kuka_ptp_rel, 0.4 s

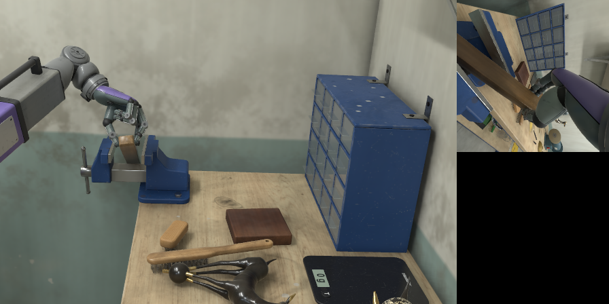R joints -22 104 134 -58 -105 36, 630 60 1055, -33 -53 -78, 76 -64 12, 29, tips 16 24 122, 25 67 123, 7 67 123, -8 28 65, -17 31 56. Torso joints 563. Camera -183 -943 1554, 71 60 -37, 67 -74 6

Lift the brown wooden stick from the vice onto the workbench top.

PTP_REL {A1 -2.23, A2 1.52, A3 19.3, A4 -12.82, A5 -2.42, A6 -15.40}
GRIP(13.9)
